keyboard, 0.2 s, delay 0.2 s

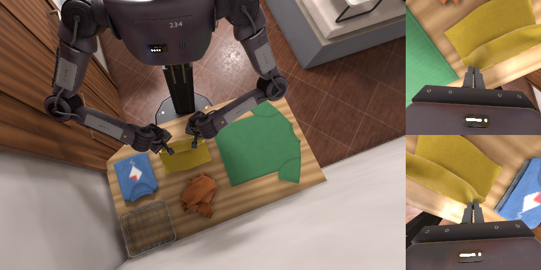R -181 1046 227, 4 100 -3, -64 0 -77, 4. L -13 1047 277, -1 100 -5, -96 0 26, 4. Base. Camera 1159, 1 96 26, 100 -1 0

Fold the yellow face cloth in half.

R> d2 f8 s9 i2 e4 j2 x1 L> d4 f8 s8 i2 q5 x2
